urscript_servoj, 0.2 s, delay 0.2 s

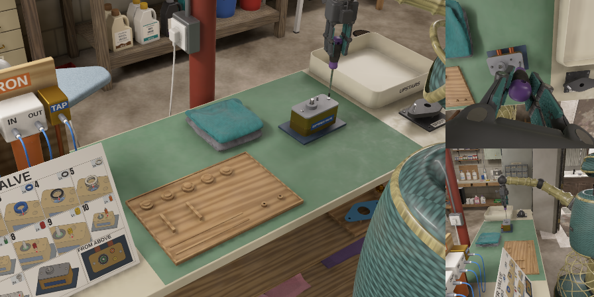R joints 121 61 73 94 107 101 60, 729 -443 264, -4 2 -100, -47 -88 0, 31. Torso joints 521. Base. Camera -243 816 1043, 61 -52 -60, -63 -77 3
servoj([2.1121, 1.0699, 1.2816, 1.6321, 1.8687, 1.7659, 1.0393])
rq_move(185)
set_torso([0.521])
set_base([0.000, 0.000, 0.0000])

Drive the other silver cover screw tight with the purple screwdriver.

servoj([2.0682, 1.0607, 1.3410, 1.6321, 1.8317, 1.8123, 0.2081])
rq_move(205)
set_base([0.000, 0.000, -0.0001])
